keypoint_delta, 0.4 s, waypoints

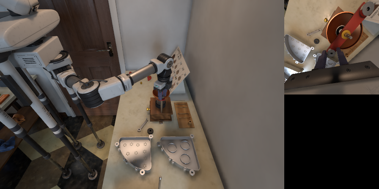R 90 555 597, -1 100 0, 67 0 74, 33. Base. Camera 786, -3 67 74, 100 5 0

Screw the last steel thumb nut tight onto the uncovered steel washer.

R500500500534500519466500481 B500500500
